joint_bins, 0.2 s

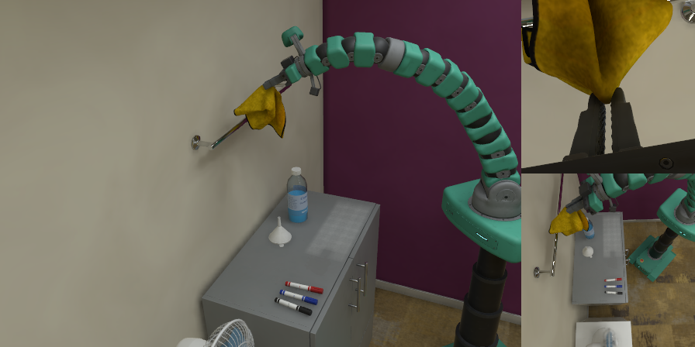R joints 30 11 -7 9 -9 17 24, 742 -299 1580, 71 -53 -46, 60 80 0, 8. Torso joints 490. Camera 1211 1120 2082, -25 -84 -48, -95 32 -7

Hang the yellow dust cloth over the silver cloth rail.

133 137 129 117 122 131 125 10 128
